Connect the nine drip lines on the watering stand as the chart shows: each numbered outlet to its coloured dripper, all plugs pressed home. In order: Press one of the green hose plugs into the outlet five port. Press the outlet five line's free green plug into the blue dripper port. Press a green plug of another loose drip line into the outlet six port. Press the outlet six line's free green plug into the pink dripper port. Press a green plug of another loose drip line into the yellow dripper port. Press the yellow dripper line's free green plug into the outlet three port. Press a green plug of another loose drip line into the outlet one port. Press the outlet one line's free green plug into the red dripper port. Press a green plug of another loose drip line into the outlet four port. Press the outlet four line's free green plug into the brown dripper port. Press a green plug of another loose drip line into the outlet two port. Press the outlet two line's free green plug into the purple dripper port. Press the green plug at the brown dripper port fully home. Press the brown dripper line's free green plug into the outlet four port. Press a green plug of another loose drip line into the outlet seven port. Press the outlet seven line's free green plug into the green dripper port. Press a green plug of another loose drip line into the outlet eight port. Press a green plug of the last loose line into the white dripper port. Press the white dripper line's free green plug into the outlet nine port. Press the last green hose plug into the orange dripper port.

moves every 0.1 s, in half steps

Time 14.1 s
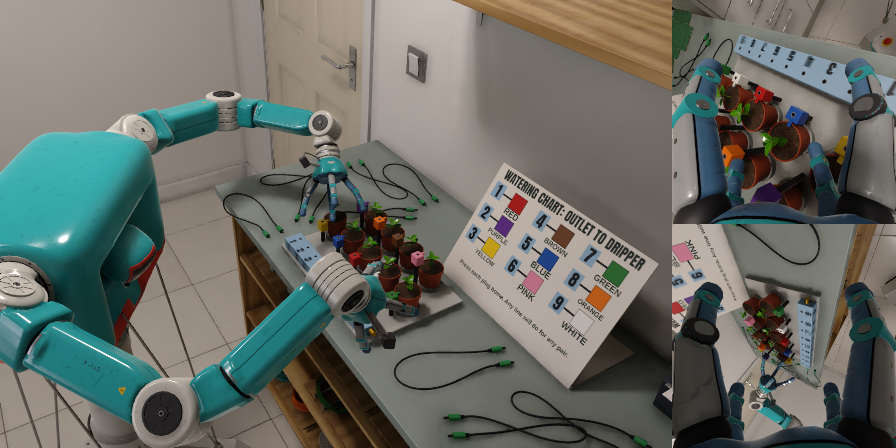C537 R519691447528576558405511531127t500427623i572500623m500572623r428500623e446683389 L499717563506568427401497489126t500573623i573500623m500427623r457500630e429683628

L431548653512472554500r471500492e437490539
L437524630506474546500e443486531
L449508596507478539500r492500497e459486521
L455498577504482532500r499500499e466486516
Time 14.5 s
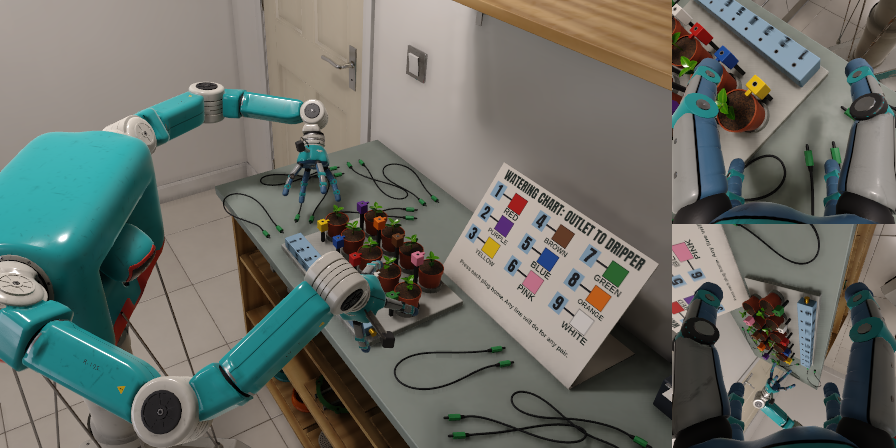C537 R518690448528577558406511531127t500427623i572500623m500572623r428500623e446683389 L486723589497572431410467470126t500573623i573500623m500428623r426500623e417680634

R499496502 L454496571503484528500r501500500e470484514
L459494559504486524500e474484512
L467492543503490518500e480488509
L476492532501492514500
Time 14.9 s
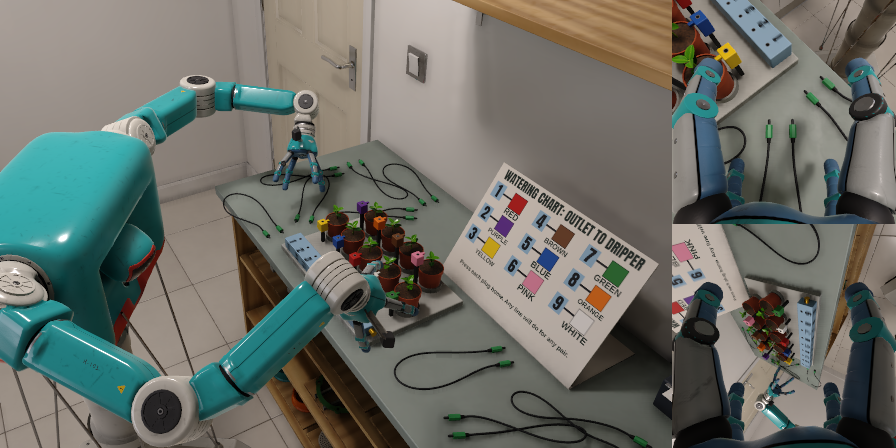C537 R518690448528577558405511531127t500427623i572500623m500572623r428500623e446683389 L478722601492572431420454462126t500573623i573500623m500428623r427500623e411677637

L482494524501496511500
L489496514
hold
L498498499500500500500
hold
